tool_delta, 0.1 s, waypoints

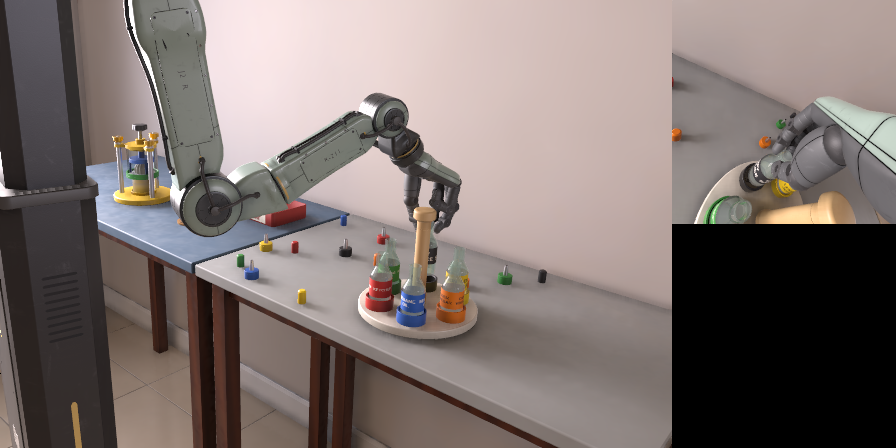R 195 405 1208, 3 100 2, 88 -4 47, 10, tips 20 41 148, 31 68 150, 8 73 149, -14 51 67. Base. Camera 561, 1 32 95, 100 -4 0

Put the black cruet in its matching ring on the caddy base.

R499498514501499499490t502522492i498488495m500489495r500500500 B500500500
